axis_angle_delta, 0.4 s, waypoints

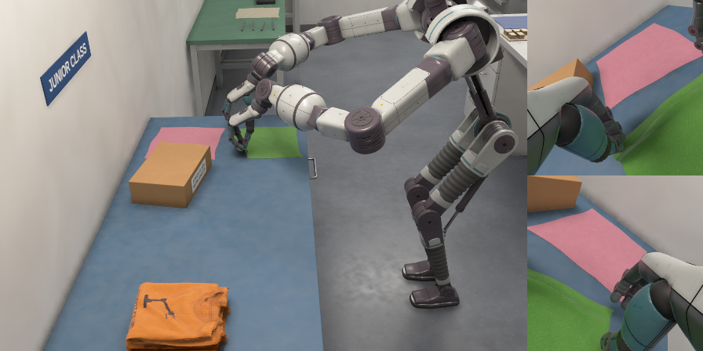R 864 -108 854, -1 0 -100, 100 6 -1, 51, tips 21 22 153, 30 94 154, 6 93 154. L 839 126 859, -1 0 -100, -100 2 1, 0, tips 20 -53 153, 31 -62 155, 6 -64 154. Base. Camera 682 2127 1892, 4 -86 -51, -100 -2 -4

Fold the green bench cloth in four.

right position: 1.0 0.3 -0.7; rotation: 0.07 -0.62 0.78 0.8; gripper: 5.2; thumb: 0.1 0.0 0.0; index: 0.0 0.1 0.0; middle: 0.0 0.1 0.0
left position: 0.0 0.0 0.0; gripper: 0.1; thumb: 0.4 -2.6 -1.1; index: -0.2 2.0 -0.9; middle: 0.1 0.8 -0.4
base: 0.0 0.0 0.0
